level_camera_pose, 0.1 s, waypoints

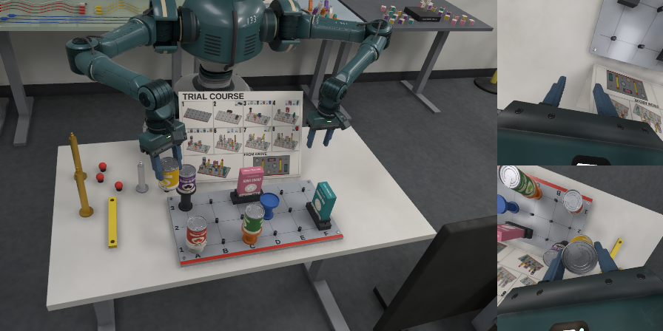R -119 701 769, 16 98 -13, -65 0 -76, 52. L 337 793 1075, 0 100 1, -95 0 -30, 52. Base. Camera 934, 8 65 76, 99 -12 0
R470675442516598487435500424052 L584698519500600501405500470052 B500500500

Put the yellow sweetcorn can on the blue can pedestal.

R478673443516598487439500421042 L584699519501600500405501469052 B500499500
